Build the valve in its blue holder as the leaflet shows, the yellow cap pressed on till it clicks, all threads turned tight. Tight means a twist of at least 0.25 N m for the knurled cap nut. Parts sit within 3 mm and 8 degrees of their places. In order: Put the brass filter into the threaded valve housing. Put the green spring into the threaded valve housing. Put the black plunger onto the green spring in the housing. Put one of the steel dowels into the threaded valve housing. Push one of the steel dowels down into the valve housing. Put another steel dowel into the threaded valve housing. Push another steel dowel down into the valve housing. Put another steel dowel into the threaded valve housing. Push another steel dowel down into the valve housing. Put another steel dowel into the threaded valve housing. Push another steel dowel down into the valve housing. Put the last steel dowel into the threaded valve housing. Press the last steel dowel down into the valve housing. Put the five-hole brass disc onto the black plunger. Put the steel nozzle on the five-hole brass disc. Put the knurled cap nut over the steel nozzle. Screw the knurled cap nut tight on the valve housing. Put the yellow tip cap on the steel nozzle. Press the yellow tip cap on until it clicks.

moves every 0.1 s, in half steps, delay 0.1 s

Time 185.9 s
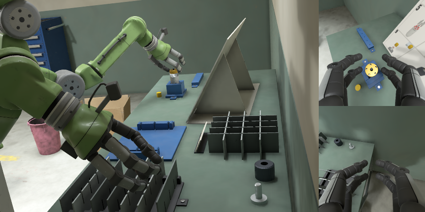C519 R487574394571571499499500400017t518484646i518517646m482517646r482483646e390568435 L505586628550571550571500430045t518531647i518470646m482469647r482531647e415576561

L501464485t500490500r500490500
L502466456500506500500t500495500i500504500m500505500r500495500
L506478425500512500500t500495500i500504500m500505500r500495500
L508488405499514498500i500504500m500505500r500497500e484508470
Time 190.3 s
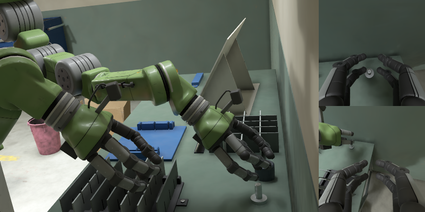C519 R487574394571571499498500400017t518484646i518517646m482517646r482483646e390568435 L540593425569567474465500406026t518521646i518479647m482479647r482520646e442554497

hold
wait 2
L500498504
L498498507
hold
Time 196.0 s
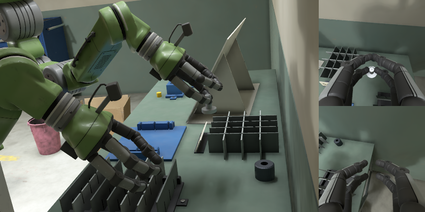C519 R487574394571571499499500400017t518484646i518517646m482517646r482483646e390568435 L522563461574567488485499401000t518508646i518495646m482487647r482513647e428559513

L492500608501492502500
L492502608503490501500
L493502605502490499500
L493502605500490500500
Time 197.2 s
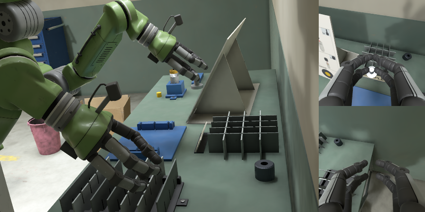C519 R487574394571571499499500400017t518484646i518517646m482517646r482483646e390568435 L520563508574567499498500400000t518508646i518495646m482487647r482513647e417568536

hold
L494498545500496500500
L491498589500492500500
L491498606498492501500
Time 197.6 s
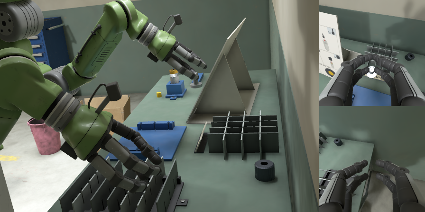C519 R487574394571571499499500400017t518484646i518517646m482517646r482483646e390568435 L519564515574567500500500400000t518508646i518495646m482487647r482513647e416568537

L491498606500492500500
L491500604500490500500
L492500602500490500500
L492498602500492500500
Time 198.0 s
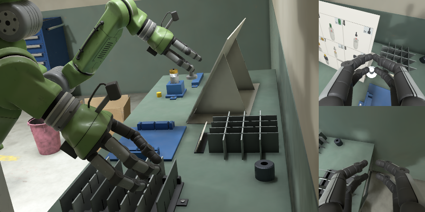C519 R487574394571571499499500400017t518484646i518517646m482517646r482483646e390568435 L518563538574567504506499400000t518508646i518495646m482487647r482513647e412570544

L492498602502492499500
L491500604502490499500
L493500604500490500500
L492498602500490500500
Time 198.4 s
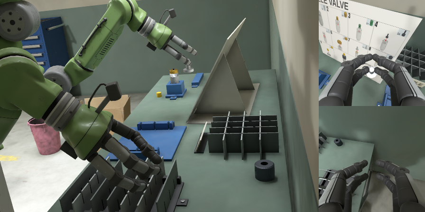C519 R487574394571571499499500400017t518484646i518517646m482517646r482483646e390568435 L517564561574567509513499401000t518508646i518495646m482487647r482513647e410570549

L490498602502490499500
L490500602502492499500
L492498602500492500500
L492498602500490500500
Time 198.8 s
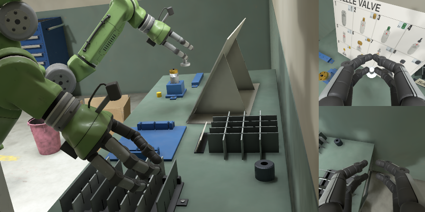C519 R487574394571571499499500400017t518484646i518517646m482517646r482483646e390568435 L516564584573567513518499402000t518508646i518495646m482487647r482513647e412569554

L490498602500490500500
L490498602502490499500
L492498602502490499500
L491500600500490500500
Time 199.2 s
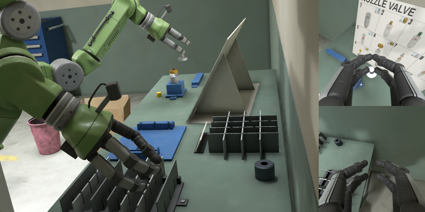C519 R487574394571571499499500400017t518484646i518517646m482517646r482483646e390568435 L514564607572567518525499403000t518508646i518495646m482487647r482513647e415567561

L490504598500490500500
L491518589502492499500
L494532573502492499500
L494540541502494499500
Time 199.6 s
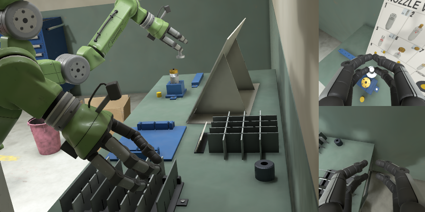C519 R487574394571571499499500400017t518484646i518517646m482517646r482483646e390568435 L513567627571567522531499405000t518508646i518495646m482487647r482513647e419565570

L496538512502496499500
L499522498
hold
L497498497t500498499
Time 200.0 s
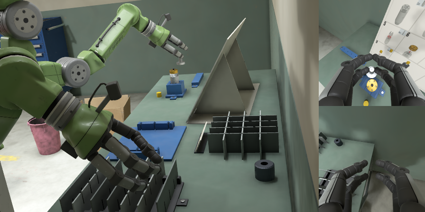C519 R487574394571571499499500400017t518484646i518517646m482517646r482483646e390568435 L513574631570567524533499406000t518508646i518495646m482487647r482513647e418567570

hold
hold
hold
hold
hold
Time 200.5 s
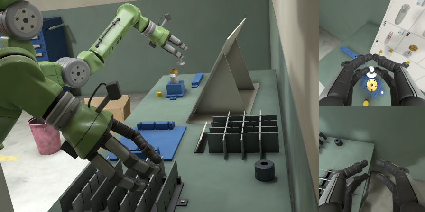C519 R487574394571571499498500400017t518484646i518517646m482517646r482483646e390568435 L513574631570567524533499406000t518508646i518495646m482487647r482513647e418568570

hold
hold
L499498496
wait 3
L477496490
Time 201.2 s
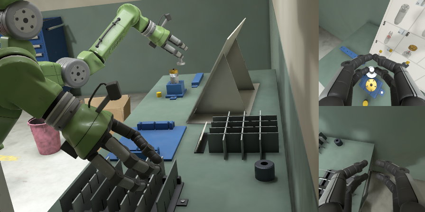C519 R487574394571571499498500400017t518484646i518517646m482517646r482483646e390568435 L513574630570567524533499406000t518508646i518495646m482487647r482513647e418568570

L458498484
L458502484
L470506488
L484506493
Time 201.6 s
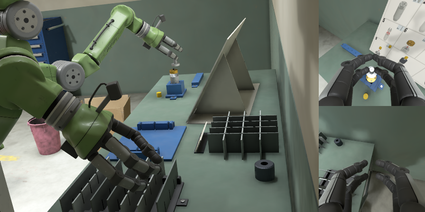C519 R487573394571571499498500400017t518484646i518517646m482517646r482483646e390568435 L507574628570567525533499406000t518508646i518495646m482487647r482513647e413569567

hold
hold
hold
hold
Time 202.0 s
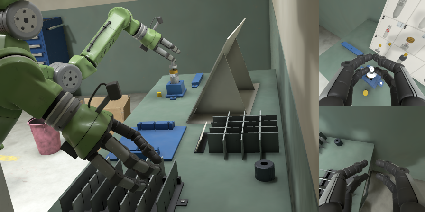C519 R488574394571571499498500400017t518484646i518517646m482517646r482483646e390568435 L505575627570567524533499406000t518508646i518495646m482487647r482513647e412570566

L496498500
L496502500
L497504499
hold
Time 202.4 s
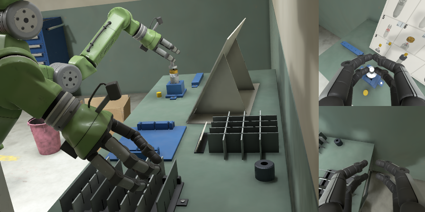C519 R487574394571571499498500400017t518484646i518517646m482517646r482483646e390568435 L505576627570567524533499406000t518508646i518495646m482487647r482513647e412570566

L498502501
L498504501
L497506499
L497508499
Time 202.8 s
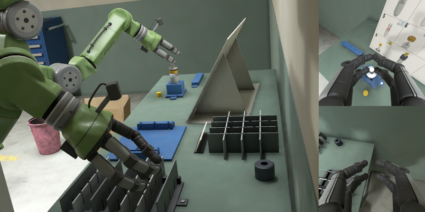C519 R487574394571571499499500400017t518484646i518517646m482517646r482483646e390568435 L505577627570567524533499406000t518508646i518495646m482487647r482513647e411571565

hold
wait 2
Lt500499499i500502498m500505498r500496498
Lt500504500i500496500m500500499r500500499
Lt500510501i500488501m500495500r500504500
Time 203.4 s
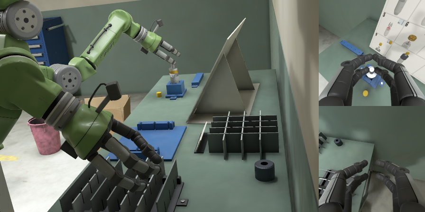C519 R487574394571571499498500400017t518484646i518517646m482517646r482483646e390568435 L505578627570567524533499406000t518508646i518494646m482487647r482514646e411571565

Lt500511501i500487501m500494500r500506500
Lm500494500
Lm500497500
hold
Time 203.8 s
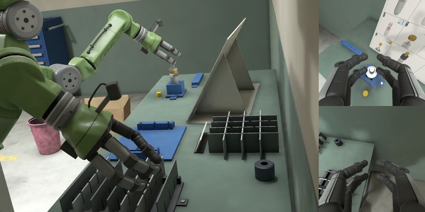C519 R487574394571571499498500400017t518484646i518517646m482517646r482483646e390568435 L505578627570567524533499406021t518519647i518482647m482481646r482519646e411571565

Li500499500
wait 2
L497480499t500505500i500494500m500494500r500505500
L499460498t500511500i500488500m500489500r500511500
L500438489500502500500t500515500i500485500m500485500r500515500
L503428473500506500500i500488500e519474510
